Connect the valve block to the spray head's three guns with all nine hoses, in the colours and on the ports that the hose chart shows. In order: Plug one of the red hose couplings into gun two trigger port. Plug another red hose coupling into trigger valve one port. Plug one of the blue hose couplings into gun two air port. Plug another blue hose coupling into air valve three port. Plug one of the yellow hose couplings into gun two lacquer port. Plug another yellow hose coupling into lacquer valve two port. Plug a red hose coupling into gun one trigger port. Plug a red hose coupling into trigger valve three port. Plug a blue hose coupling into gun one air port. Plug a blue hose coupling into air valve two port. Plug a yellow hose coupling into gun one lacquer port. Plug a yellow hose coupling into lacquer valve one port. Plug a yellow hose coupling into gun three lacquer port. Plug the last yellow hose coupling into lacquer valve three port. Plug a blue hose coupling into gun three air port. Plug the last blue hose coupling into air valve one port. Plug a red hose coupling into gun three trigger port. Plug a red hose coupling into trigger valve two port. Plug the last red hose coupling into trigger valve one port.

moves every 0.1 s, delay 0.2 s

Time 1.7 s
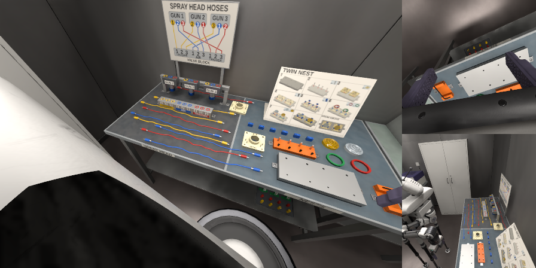C548 R611582262499600499416500554110e568544186

hold
R500497500
R500490500e500491500
R500484500e500483500
R500482500e500480500
R500488500e500486500
R500495500
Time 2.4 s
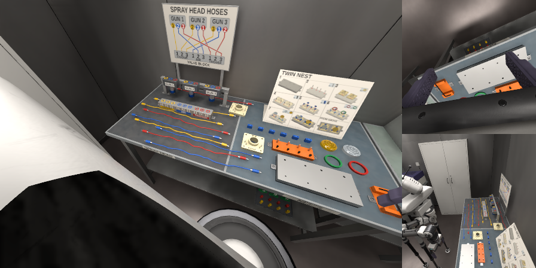C548 R611582262499600499416500554110e568545186

hold
hold
hold
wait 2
Re506510500
Re509516500
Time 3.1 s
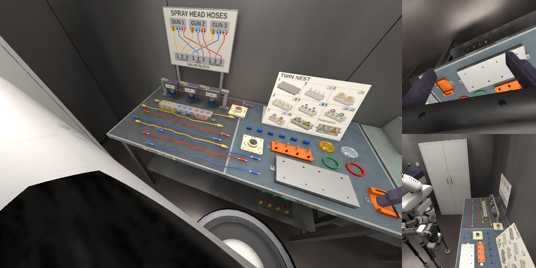C548 R611582262499600499416500554110e568544186

hold
hold
hold
B503500502
B513498509
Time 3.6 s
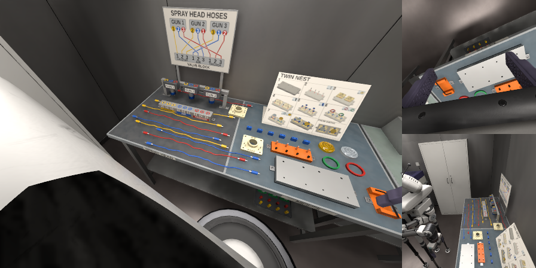C548 R611582262499600499416500554110e571548186

B528496520
B542494530
B552493536
B557493539
B557494540
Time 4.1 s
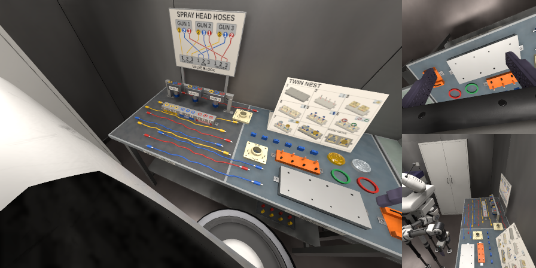C548 R611582262499600500416500554110e568548182

B551494537
B541495530
B528496520
B513498510
hold
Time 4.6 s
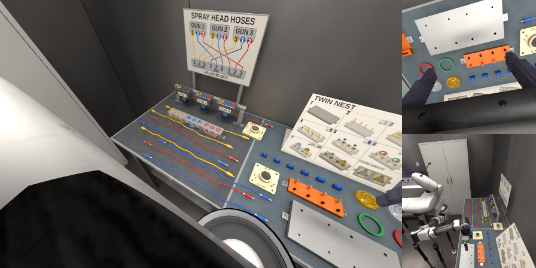C549 R611583262499600499416500554110e569548183

hold
hold
hold
hold
hold
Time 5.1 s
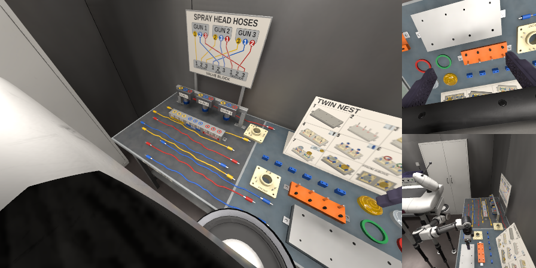C548 R611582262499600499416500554110e571548186

hold
R501499501
R502497504501498498500
R504492509502496496500
R507487515503494494500e508502508
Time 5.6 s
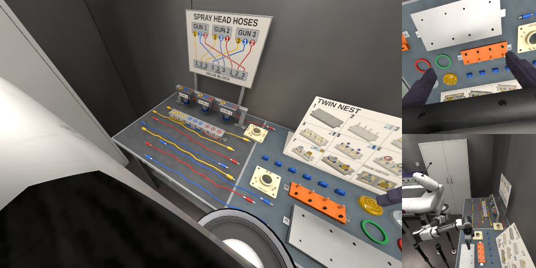C548 R611582263500600500415500553110e571548186

R510482521504492493500e511503511
R512477526506490491500e513504513
R512470531507488488500e514502516
R512464535508487486500e516503519
R511458539509485485500e518505522
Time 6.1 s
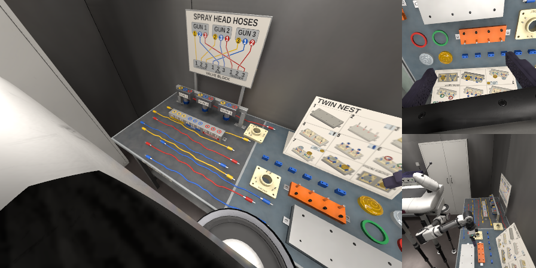C548 R616573273512599508409508541110e575549190

R510452542511484483500e519507525
R508446543512484482500e519507528
R505441543514483482500e519506532
R502436542515483481500e519507535
R500432538516483480500e518508538
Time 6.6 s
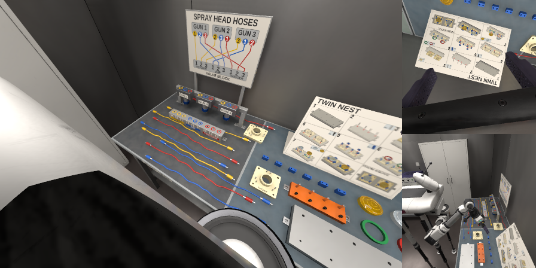C548 R621544297536585537407533515110e587551207

R499429534517484481500e517509541
R499429528519486482500e516510546
R500431522520487483500e513510546
R504436516520488484500e511513550
R509442511520490486500e508513552
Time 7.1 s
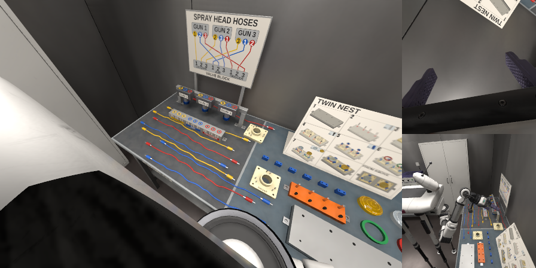C548 R621511312545557569418557505110e594554225

R515451508519492489500e504513554
R520459505518493491500e500512556
R523468503518495493500e497512556
R525475502516497494500e492510556
R527483501514499494500e488506555
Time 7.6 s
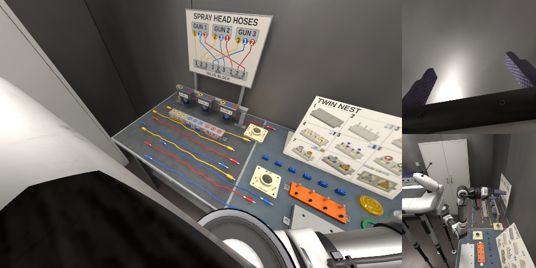C548 R628483317539521590430570514110e597560253

R527490501512501495500e484503553
R524494499510502496500e480499550
R519495493509503497500e478492545
R514495486508505498500e476487540
R512498482507506499500e474484536
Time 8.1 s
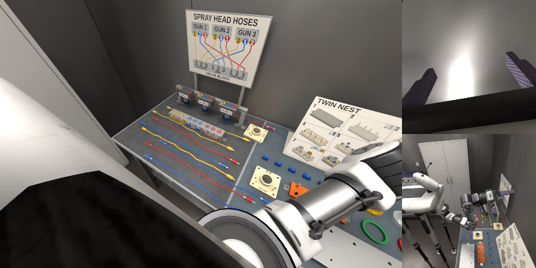C548 R641476317538496592436571529110e590562280

R513506484507505501500e473483533
R513514490506503504500e470482531
R512521499506502506500e468482530
R509525507506501508500e466484529
R507529513506500510500e466485526
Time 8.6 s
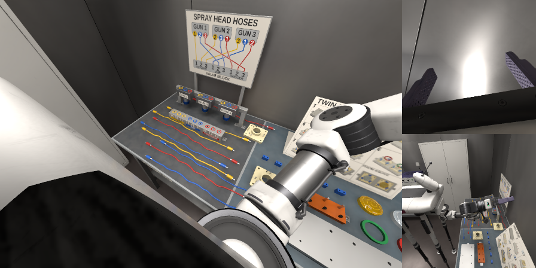C548 R648479310544485589437565542110e576554299

R505532518505499511500e468486522
R503535522503498512500e469488519
R500537525501498511500e470488516
R498537527500497510500e472490514
R495535527500497510500e475491511
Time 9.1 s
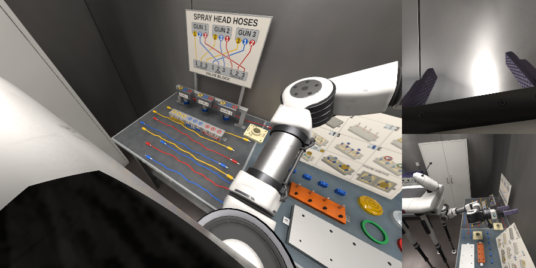C548 R651496320545485588425548546110e559546312

R494533525499497509500e478493509
R492529523498496508500e482495507
R493524519498497506500e486495505
R494519515498498505500e488495503
R495513511499498503500e492497502
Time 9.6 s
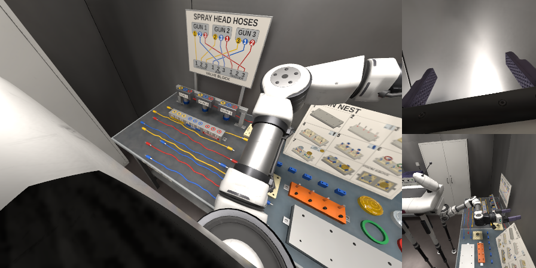C548 R647515334541493591415535540110e545541319

R497507506e496499501
hold
hold
R500500499500500501500
R500500500
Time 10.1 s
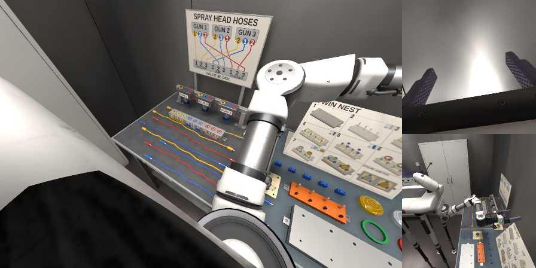C548 R646518337539495592414533539110e542540319

R499500502500501500460
R496500512501504499460e491516512
R492500525503508499460e478524520
R488501538506511498460e461524523
R485502544508514498460e449523522
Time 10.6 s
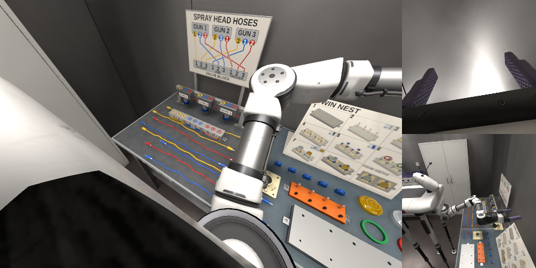C548 R645519340543494590415533542100e540543321

R483505546508517499460e444525519
R482508545508518499460e443528515
R481513541509518499472e447532511
R480519537509517500500e451534507
R479525533509517500500e455535503
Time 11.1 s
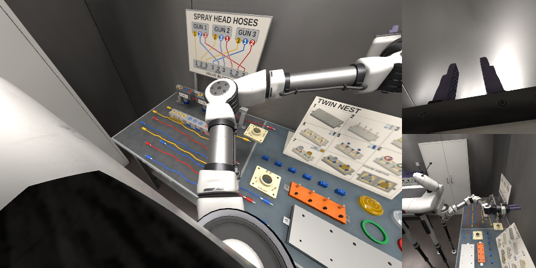C548 R637521363566481573432527568028e515556332

R479530529509517501500e460538500
R478536524510517502500e466543498
R478541519510517503500
R479546514510516504500
R480548509510515504500
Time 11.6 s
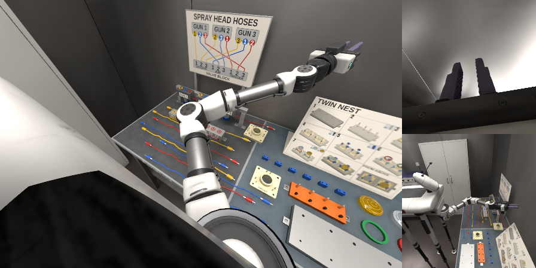C548 R625537379585473546456512589022e492576333

R481550506509515506500
R482550505509515508500
R485547505508514511500e491507496
R488545504507513513500e495497499
R490542503507511514500
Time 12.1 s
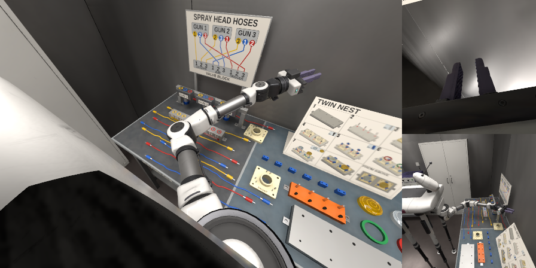C548 R615563384596478516482492598022e482593329

R492538502507510515500
R494535502506510516500
R496532502505509517500
R496530502505508517500
R497528502505507517500
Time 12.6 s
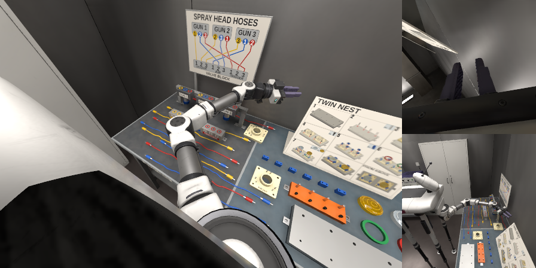C548 R610584385600504495505478597022e482588330

R498527502505507518500
R498525501505506518500
R498523501505506518500
R498523501505506518500
R499522502504505518500
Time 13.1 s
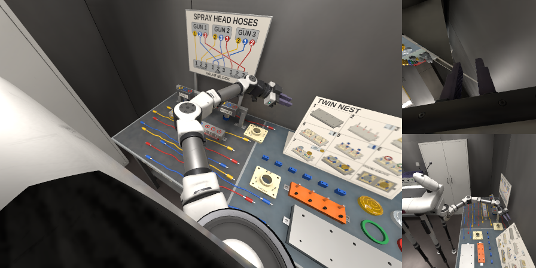C548 R609599386592536485525474593022e489575332

R499522501504505518500
R498521501505506518500
R498521502505506518500
R498522502505505518500
R497523502505505518500
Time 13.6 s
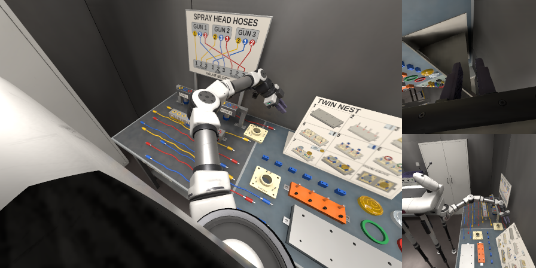C548 R608610387573565480543478587022e501565333

R496525504505505518500
R495527505505505518500
R494532506504505517500
R492534508503504514500
R492530508502503509500
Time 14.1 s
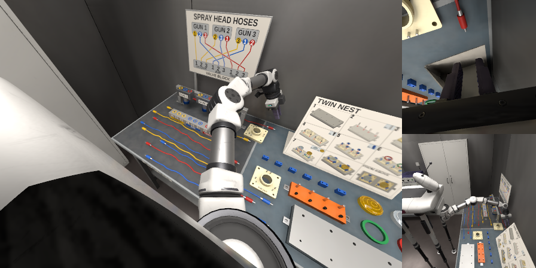C548 R605626389543588481558488580022e521564333

R493521507
R496511504501500501500
hold
hold
hold
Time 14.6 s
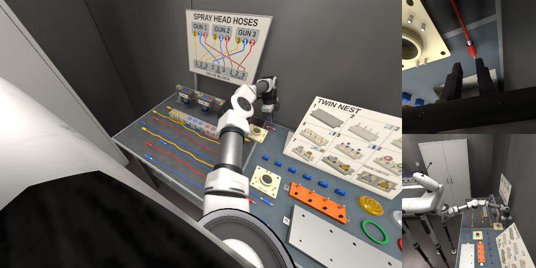C548 R603636392535592482561492579022e526569332

R505511500499497498500
R509522500497494496500
R510527500497494496500
R508524500498495496500
R505519500
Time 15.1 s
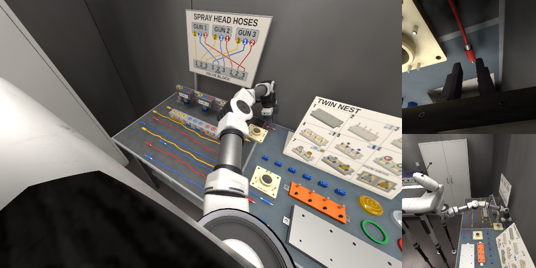C548 R605642392540590482557492582022e526572333

R502514500
R502509500500499500500
hold
R501504501500500500478
hold
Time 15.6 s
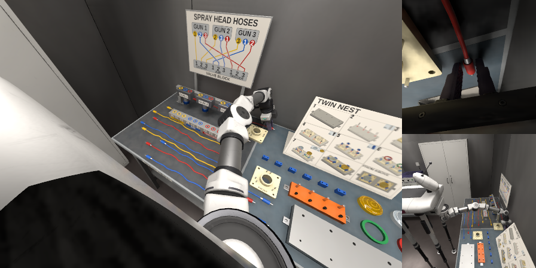C548 R607648392543589482553491584022e528578333

hold
hold
hold
hold
hold
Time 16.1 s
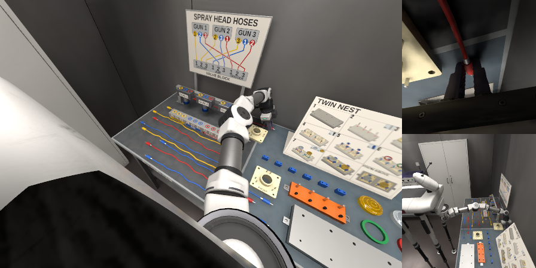C548 R607648392543588482553492584013e528578333

hold
R501492499501500500500
R501479498502501501500
R498464498505504502500
R494456496508508502500
R491458496511510503500
R490463495512511504500
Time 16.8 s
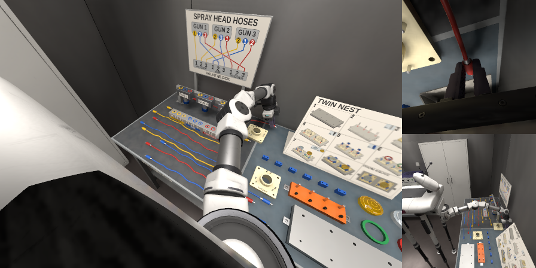C548 R607640391541590484555489582013e525571333

R490466496513512504500e486462493
R489466497513512504500e486465492
R489467496513512504500e484472493
R490468496513512504500e481481494
R490468497513512505500e481486495
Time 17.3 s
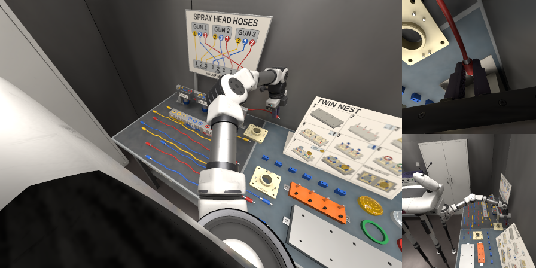C548 R602620389533594498572476565013e516551330

R490467497513512505500e481490496
R491468497514512504500e480492497
R491469497514512504500e481494497
R491468497513512504500e482496497
R491468496513512504500e483499498
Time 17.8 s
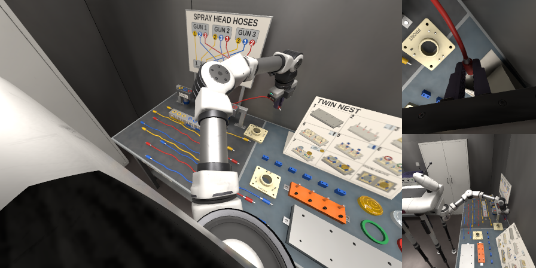C548 R596603387527595515586469540013e505544328

R491468496513512504500e483501499
R491468496513512504500e484503499
R491468496513512504500e485505500
R491468496513512504500e484508500
R491468495513512504500e486509501
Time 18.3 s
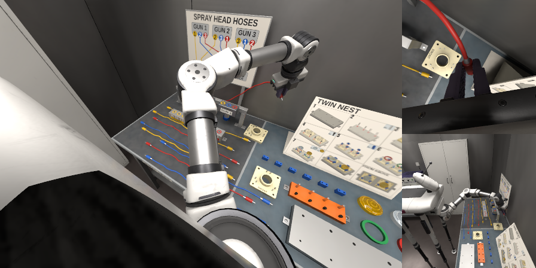C548 R592585385526591533594469512013e496543327

R491469495513513504500e486503498
R491468495513513504500e485494494
R491468493513513504500e486497495
R491468493513513504500e486502497
R491469493512512503500e486500496
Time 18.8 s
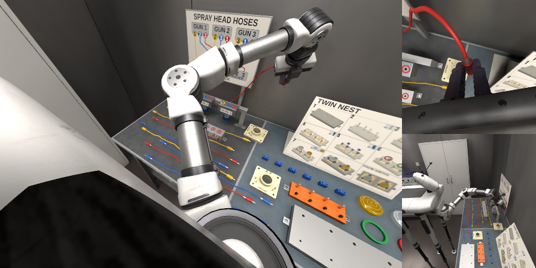C548 R587567383529583548596476482013e488545325

R491469493512513503500
R490469491513513504500
R490470490512513504500
R491471490512513503500
R491472490512514503500
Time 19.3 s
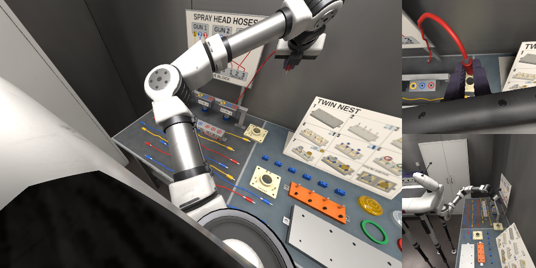C548 R581550379537572559589490456013e479543322

R490473490512514504500
R490474489511514504500
R490475488511514503500
R489477487511515503500
R487478486511515503500
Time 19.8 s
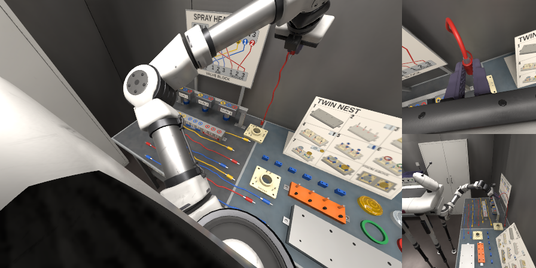C548 R576535373548562563575508435013e470542318

R484480484510515504500
R482483483509515504500
R479487482508515505500
R477490483506513505500
R479494486504510504500
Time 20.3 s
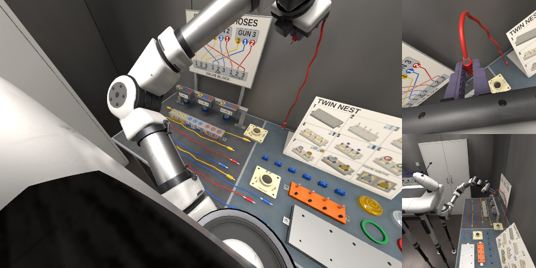C548 R568524365561553559554527420013e461546314

R485498489503508502500
R492500494501504501500
hold
hold
hold
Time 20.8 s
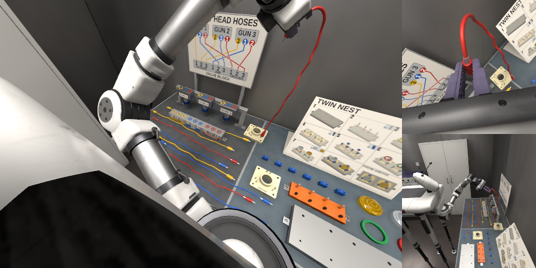C548 R559521358567553552538537415013e455552312

hold
hold
R498500499500501500500
R490501494501504502500
R479503488501507503500
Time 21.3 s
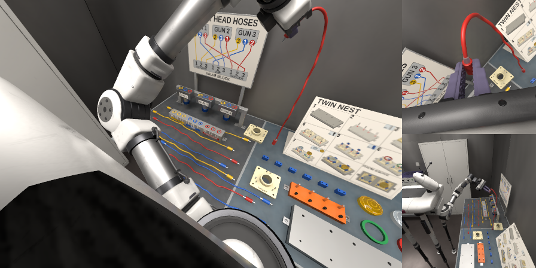C548 R559521358567553552538536415013e455551312

R467508482500509504500
R459513478499511506500
R456518478498510507500
R456523480496509507500
R456528486495507506500
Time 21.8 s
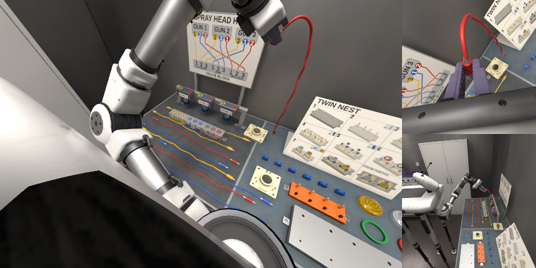C548 R546525351570557544524539411013e447559308

R456532493494506504500
R459535502494505502500
R464537510494504501500
R469538518494502500500
R473538524494501498500
